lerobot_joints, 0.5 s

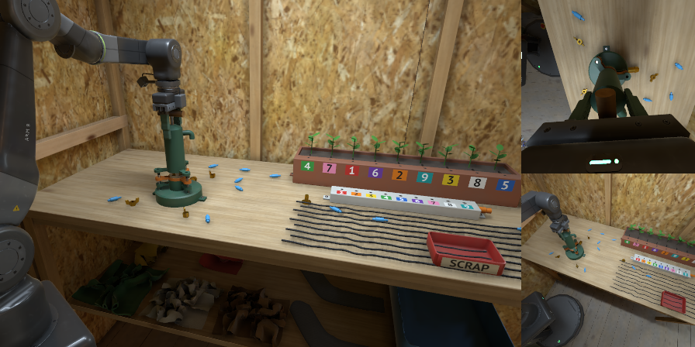R joints -25 32 64 0 85 88, 577 167 1078, 0 0 -100, 89 46 0, 58. Torso joints 412. Base. Camera 32 -677 1341, 69 62 -38, 67 -74 0
{"j1.pos": -24.8, "j2.pos": 31.6, "j3.pos": 63.5, "j4.pos": 0.2, "j5.pos": 84.7, "j6.pos": 87.5, "grip.pos": 52, "t1.pos": 412.0, "forward.pos": 0.0, "left.pos": 0.0, "turn_left.pos": 0.0}

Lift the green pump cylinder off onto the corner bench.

{"j1.pos": -30.9, "j2.pos": 29.8, "j3.pos": 59.9, "j4.pos": 0.1, "j5.pos": 90.1, "j6.pos": 93.7, "grip.pos": 41, "t1.pos": 412.5, "forward.pos": -0.1, "left.pos": 0.0, "turn_left.pos": 0.0}
